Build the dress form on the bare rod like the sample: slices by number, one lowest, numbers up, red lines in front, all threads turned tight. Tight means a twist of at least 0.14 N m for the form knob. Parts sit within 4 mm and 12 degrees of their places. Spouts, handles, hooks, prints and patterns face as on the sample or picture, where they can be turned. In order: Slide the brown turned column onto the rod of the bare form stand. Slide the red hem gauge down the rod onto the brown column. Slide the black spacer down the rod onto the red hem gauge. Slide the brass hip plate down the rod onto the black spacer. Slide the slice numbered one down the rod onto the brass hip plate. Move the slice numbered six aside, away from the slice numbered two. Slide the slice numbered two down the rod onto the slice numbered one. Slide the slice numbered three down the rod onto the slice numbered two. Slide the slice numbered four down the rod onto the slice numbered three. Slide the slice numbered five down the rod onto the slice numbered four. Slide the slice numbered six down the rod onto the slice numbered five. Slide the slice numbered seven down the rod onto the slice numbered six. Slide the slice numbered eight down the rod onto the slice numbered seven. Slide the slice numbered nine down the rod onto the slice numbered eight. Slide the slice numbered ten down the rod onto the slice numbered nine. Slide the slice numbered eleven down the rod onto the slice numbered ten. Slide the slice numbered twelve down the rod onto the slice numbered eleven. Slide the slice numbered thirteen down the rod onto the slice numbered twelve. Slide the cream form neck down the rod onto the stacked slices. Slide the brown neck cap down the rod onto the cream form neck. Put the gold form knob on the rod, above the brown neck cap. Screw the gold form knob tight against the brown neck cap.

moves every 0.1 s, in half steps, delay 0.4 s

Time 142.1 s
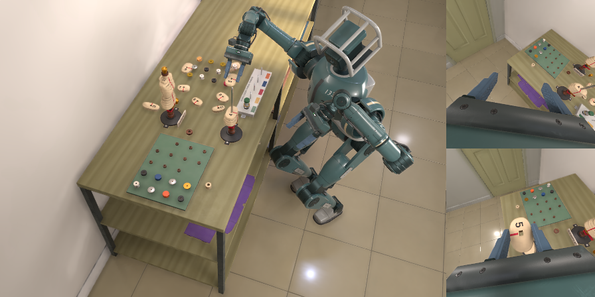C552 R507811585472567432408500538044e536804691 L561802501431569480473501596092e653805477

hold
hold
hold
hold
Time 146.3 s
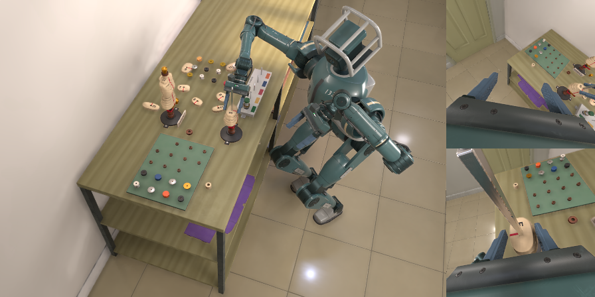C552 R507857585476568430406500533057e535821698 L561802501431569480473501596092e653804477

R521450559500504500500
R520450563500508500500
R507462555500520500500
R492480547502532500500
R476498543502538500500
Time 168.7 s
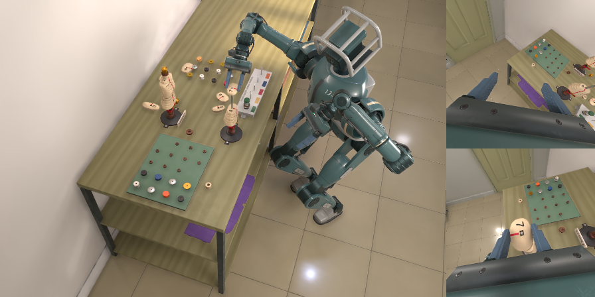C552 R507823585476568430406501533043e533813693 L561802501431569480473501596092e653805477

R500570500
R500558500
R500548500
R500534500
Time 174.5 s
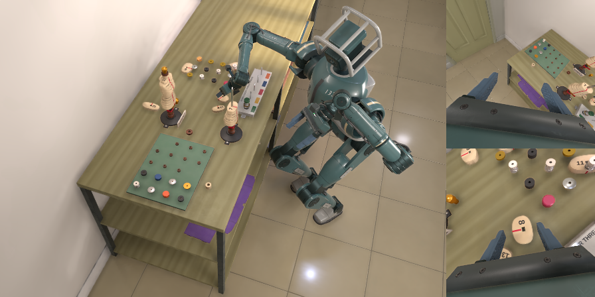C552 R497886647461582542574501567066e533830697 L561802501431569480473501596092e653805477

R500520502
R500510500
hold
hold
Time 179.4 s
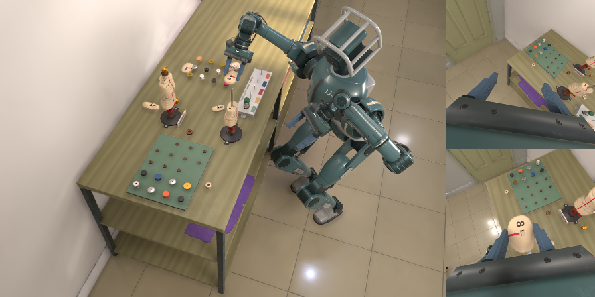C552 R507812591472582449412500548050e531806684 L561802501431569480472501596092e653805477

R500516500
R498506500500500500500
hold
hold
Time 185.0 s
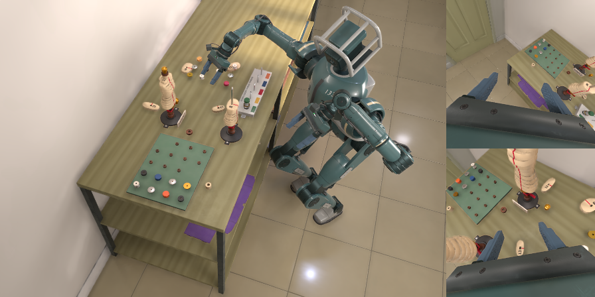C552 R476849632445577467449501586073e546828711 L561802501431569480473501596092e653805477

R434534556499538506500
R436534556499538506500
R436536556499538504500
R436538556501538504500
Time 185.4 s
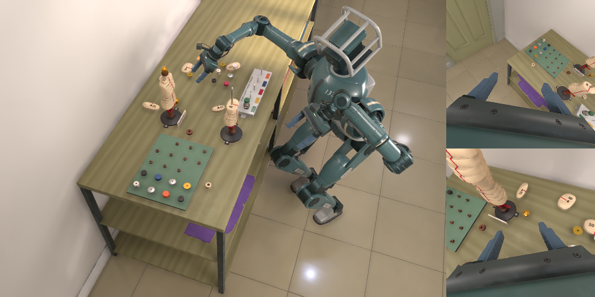C552 R461856645436575483475501597073e545829710 L561802501431569480473501596092e653805477

R438536557501538504500e472500468
R440538557501538504500e472500466
R443536555501536506500
R445542553501536504500
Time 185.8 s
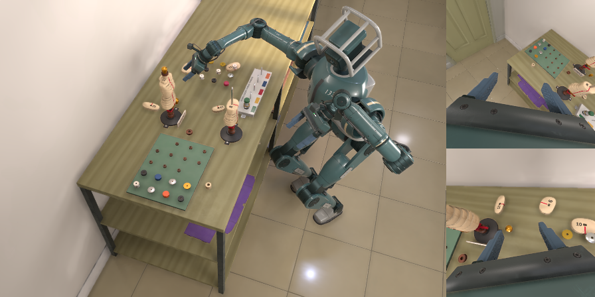C552 R447864657431573501503501600073e540830706 L561802501431569480473501596092e653805477

R445542553501538504500
R449542550501536504500
R456542543502532502500
R470540530502526502500
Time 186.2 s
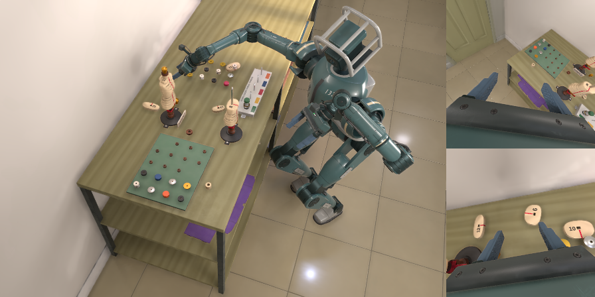C552 R434872669432571521530501595073e534831699 L561802501431569480473501596092e653804477

R482534518502518502500
R491520509
hold
hold
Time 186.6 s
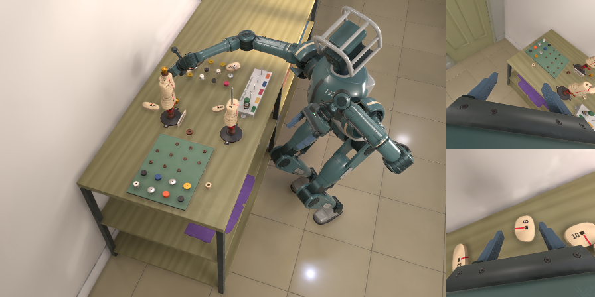C552 R423881679439569538554501584073e526835686 L561802501431569480472501596092e653805477

hold
R493516505
R489534509
R489540509
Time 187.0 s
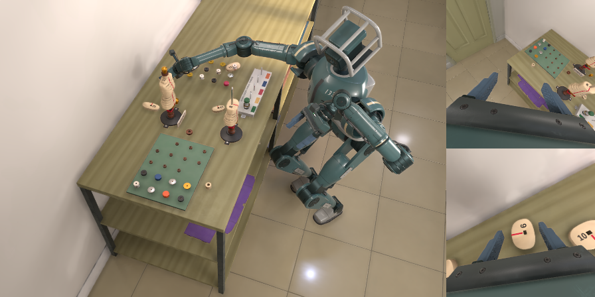C552 R420886682441568543560501580073e524838680 L561802501431569480473501596092e653805477

R491534505
R496526503
R498520500
hold
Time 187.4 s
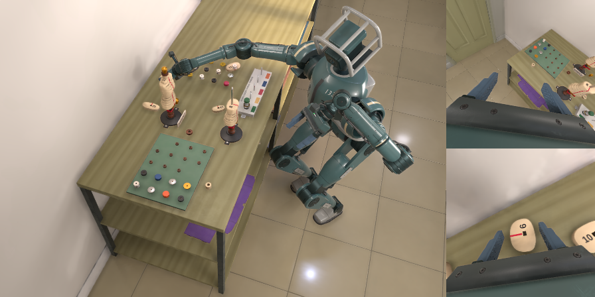C552 R419891683441568544560501580073e523840677 L561802501431569480473501596092e653805477

hold
hold
R500500500500500500460
R500500500500500500460
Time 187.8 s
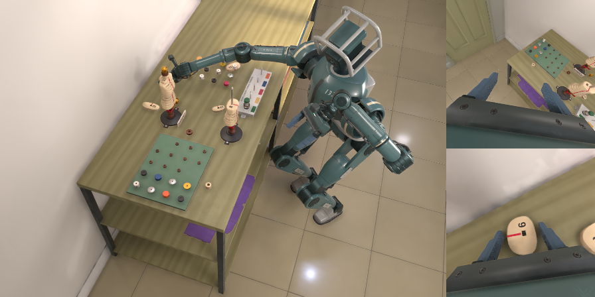C552 R418896684441568543560501580073e523843674 L561802501431569480473501596092e653805477

R500500500500500500460
R500500498500500500460
R500500500500500500490
R500500500500500500490
R500500500500500500490
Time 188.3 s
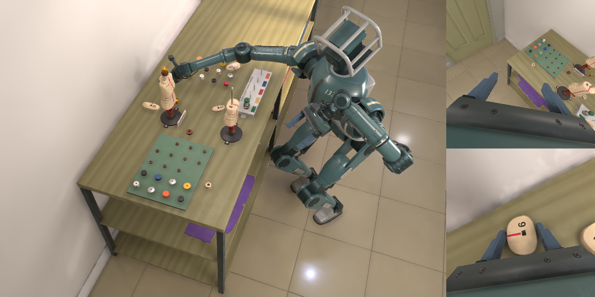C552 R418896684441568543560501580060e523843674 L561802501431569480473501596092e653805477

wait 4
R500472500
R502442496500496500500
R512426481500484500500
R527426463500472500500
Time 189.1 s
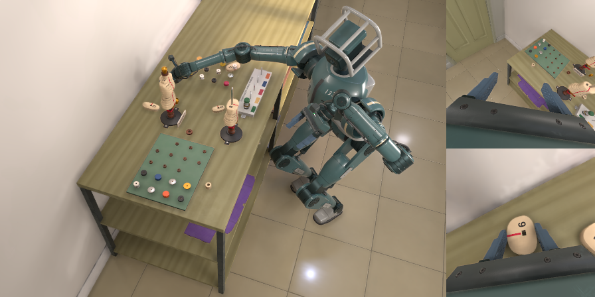C552 R418896684441568543560501580057e523843674 L561802501431569480473501596092e653805477

R539426450500466500500
R546428441500462500500
R551432434500462500500e537470557
R553434432500462500500
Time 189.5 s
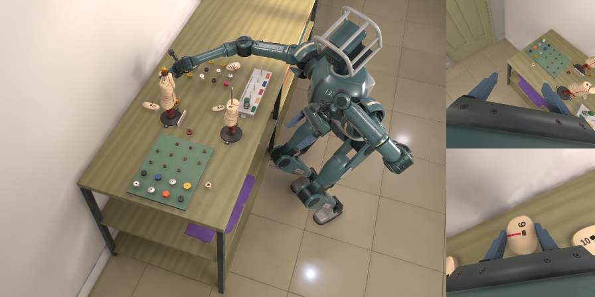C552 R420884681438568539554501584057e524838680 L561802501431569480473501596092e653805477

R553436432500462498500
R553436432500460498500
R555436430500460500500
R557436429500460500500
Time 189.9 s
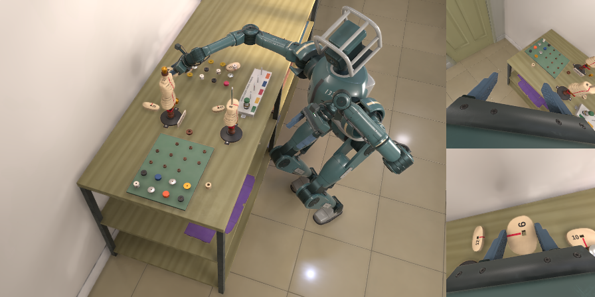C552 R430869668429567521529501596057e532831695 L561802501431569480473501596092e653805477

R557436429498462498500
R560436427498462498500
R562438427500462500500
R562440427500460500500
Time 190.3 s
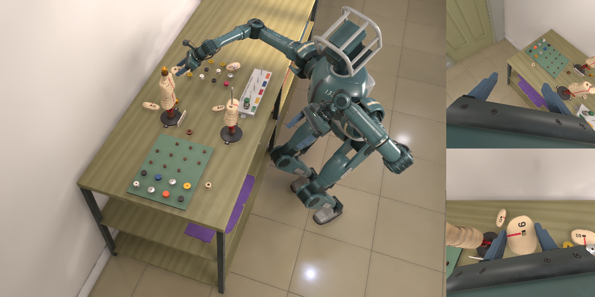C552 R442855654426567501501500600057e538828703 L561802501431569480473501596092e653805477

R564442425500460500500e502478498
R564444425500462500500
R566446424500462500500
R568448426500462498500
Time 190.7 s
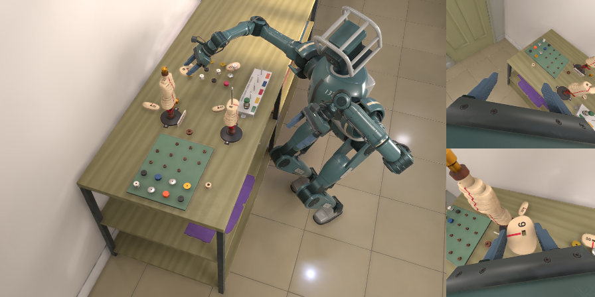C552 R455841639429568480473500596057e540826705 L561802501431569480473501596092e653805477

R570450424500462500500
R572452424500462500500
R574456425498462500500
R574458425498462498500
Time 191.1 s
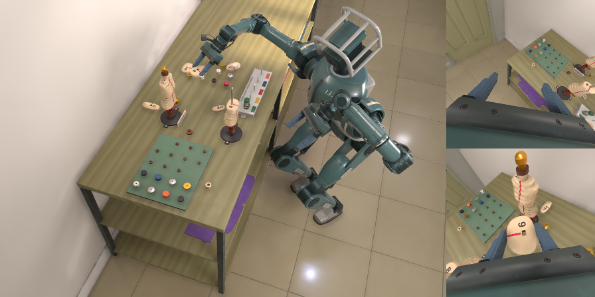C552 R469829623437568461447500585057e540822704 L561802501431569480473501596092e653805477

R574462423500462500500
R574466423500462500500e482474465
R574474427500464500500e484476468
R569480434500466500500e484482468
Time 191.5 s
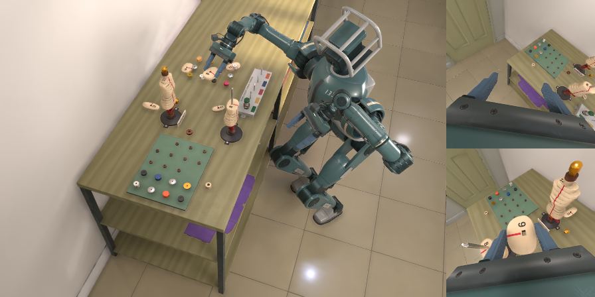C552 R485819607451567445426500567057e537819700 L561802501431569480473501596092e653805477

R555498449500472500500e487494476
R537516464500480498500
R519526480498488498500
R507526493
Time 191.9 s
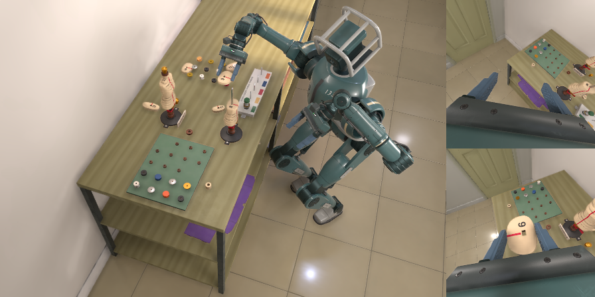C552 R501813591467568434411500545057e533814693 L561802501431569480473501596092e653805477

R502518500
hold
hold
hold
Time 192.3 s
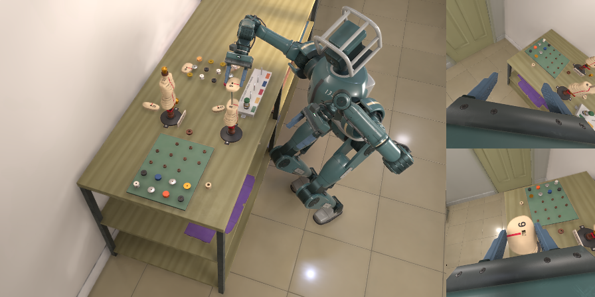C552 R508816585477568430405501532057e531814689 L561802501431569480473501596092e653805477

R498500502
R496502501
R498506500
R498508500
R500510500
R500512500
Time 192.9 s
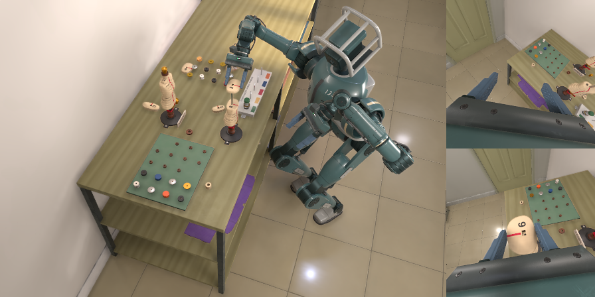C552 R509817585476568430405501533057e531815690 L561802501431569480473501596092e653805477

R500514500
R500512500
R502508500
hold
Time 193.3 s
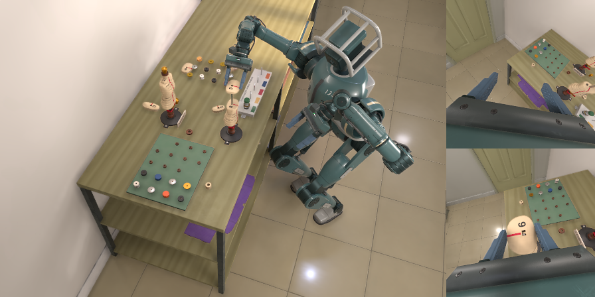C552 R508819585476568430405501533057e531815690 L561802501431569480473501596092e653805477

hold
R502502500
R502498498
R500492498
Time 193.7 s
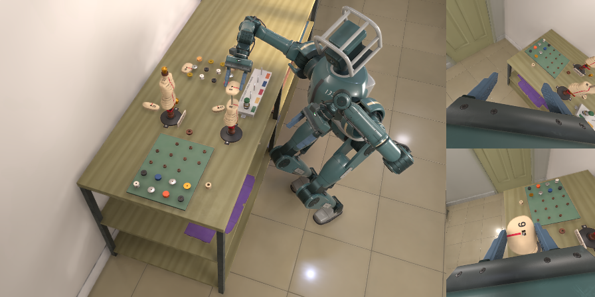C552 R508820585476567430406500533057e531816691 L561802501431569480473501596092e653805477

hold
R500502500
R500506500
R500508500
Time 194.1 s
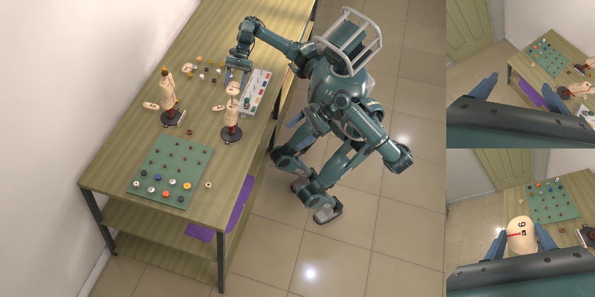C552 R508820585477568430405501533057e531816691 L561802501431569480473501596092e653805477

R500506500
hold
hold
hold
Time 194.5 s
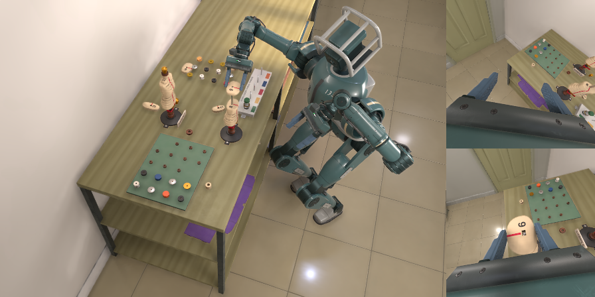C552 R508821585476568430405501533057e531816691 L561802501431569480473501596092e653805477

R500504502
R500510502
R500528500
R500546500
R500560500
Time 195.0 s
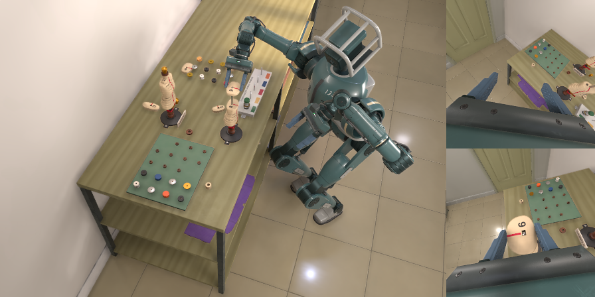C552 R508821585476568430405501533057e531816691 L561802501431569480473501596092e653805477

R500568500
R500564500e506518515
R500552500
R500536500
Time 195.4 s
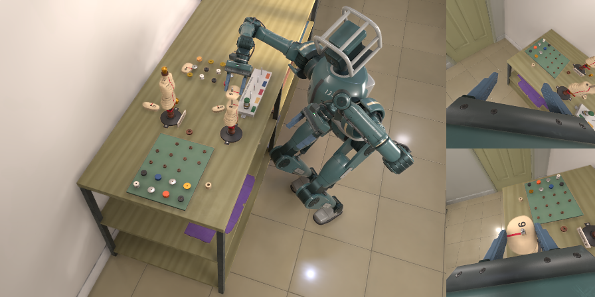C552 R508829585476568430405501533057e531819692 L561802501431569480473501596092e653805477

R500526500
R500514500
hold
hold
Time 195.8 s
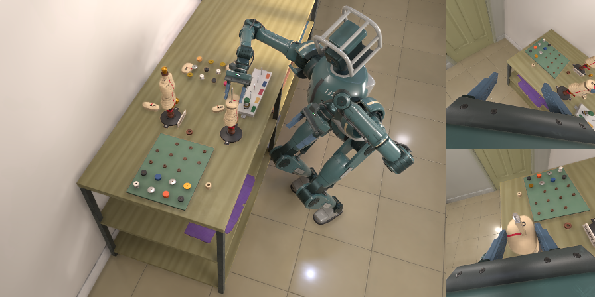C552 R508841585476567430405501533057e532823695 L561802501431569480473501596092e653804477

R500500500502500500513
hold
R500500500500500500500
hold
hold
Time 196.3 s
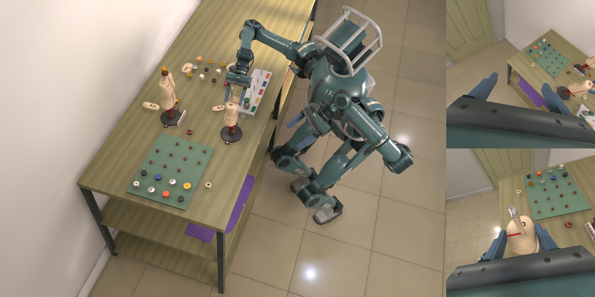C552 R508843585476567430405501533057e533825696 L561802501431569480473501596092e653804477

hold
R507482521500500500525
R515464542
R519450559500502500500
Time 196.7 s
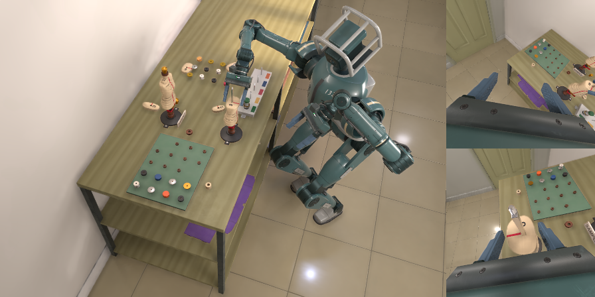C552 R508844585476568430405500533070e533824696 L561802501431569480473501596092e653804477

R516448568500508500500
R489466573500520500500
R460490574500530500500
R437510569500536500500
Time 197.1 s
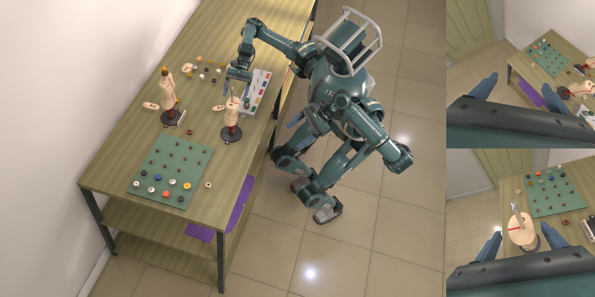C552 R510839591476568430406500533086e535824699 L561802501431569480473501596092e653804477

R427520563500536500500
R424526559500536500500
R424530559500538500500
R424532557502538500500
